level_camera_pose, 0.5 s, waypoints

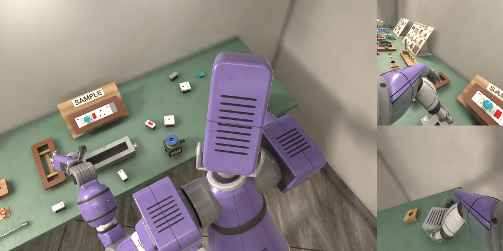R 280 1175 891, -9 65 75, 99 0 11, 56, tips 16 12 125, 21 83 125, 4 83 125, -12 83 122. L -482 1080 551, -5 67 74, 100 -1 8, 87, tips 15 5 125, 21 -98 126, 4 -98 126, -13 -99 122. Base. Camera 1210, -2 85 53, 100 2 0
R570794473491565575599500511056t500500500i500500500m500500500r500500500 L380770388495567574600499508087t500500500i500500500m500500500r500500500 B500500500

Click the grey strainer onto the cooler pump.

R565789468478565572596500529042t501529494i500482498m500491498r500496500
